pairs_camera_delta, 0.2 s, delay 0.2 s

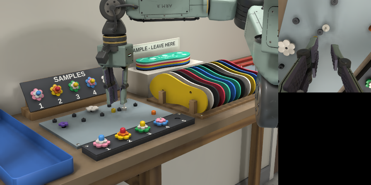R -60 12 1018, 3 96 29, 91 10 -41, 22. Base. Camera 357, -3 -96 -29

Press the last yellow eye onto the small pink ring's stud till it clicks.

position x=-14 y=+1 z=+16 rotation rx=+0.7 ry=+10.3 rz=+3.5 | base forward=+0 left=+0 turn_left=+0.0
